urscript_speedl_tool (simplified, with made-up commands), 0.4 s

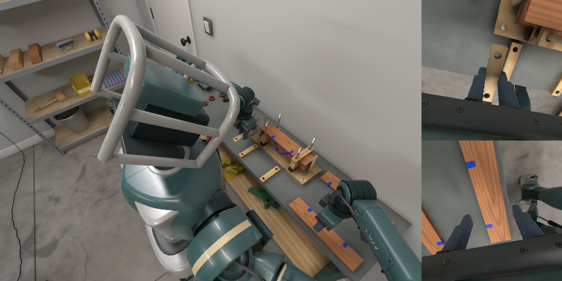R 294 677 200, 0 100 0, -84 0 -54, 68. L 73 667 579, 0 100 0, 54 0 -84, 21. Base. Camera 750, -8 76 64, 99 11 0

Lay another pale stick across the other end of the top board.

right: speedl(in_tool([0.002, -0.001, 0.001, 0.00, 0.00, 0.00]), a=5)
right: rq_move(98)
left: speedl(in_tool([0.001, 0.001, -0.048, 0.00, 0.00, 0.00]), a=5)
left: rq_move(255)
set_base([0.000, 0.000, 0.000])
